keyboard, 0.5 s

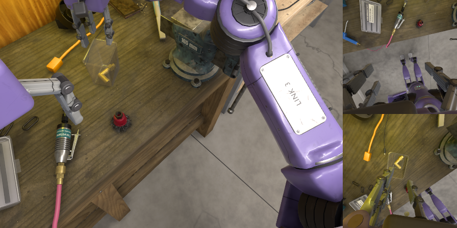R -169 482 498, -4 100 0, 97 4 -22, 45. L -160 291 100, 0 100 0, 70 0 71, 128. Camera 1592, 5 88 48, 100 -5 0

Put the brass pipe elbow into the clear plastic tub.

esc
